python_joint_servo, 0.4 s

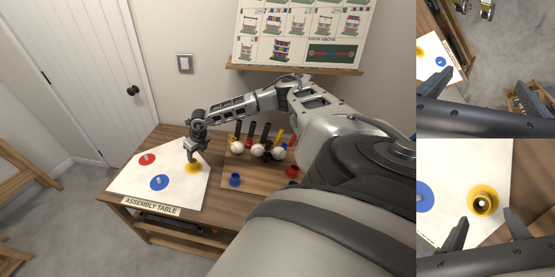R joints 86 61 -110 99 -103 59 40, 462 -317 118, 17 1 -99, 5 -100 0, 62. L joints 159 40 -112 100 -35 107 -122, 293 178 570, 0 0 -100, 0 100 0, 110. Torso joints 484. Base. Head -43 40. Camera 102 -58 586, 56 -52 -64, -68 -73 0
right.servo_j([1.502, 1.060, -1.928, 1.730, -1.800, 1.032, 0.700])
right.gripper.move(0.062)
left.servo_j([2.783, 0.707, -1.952, 1.754, -0.615, 1.872, -2.123])
left.gripper.move(0.110)
torso.move(0.484)
base.move(0.000, 0.000, 0.000)
head.move(-0.751, 0.699)

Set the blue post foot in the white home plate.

right.servo_j([1.532, 1.367, -1.922, 2.077, -1.992, 1.122, 1.066])
head.move(-0.749, 0.699)
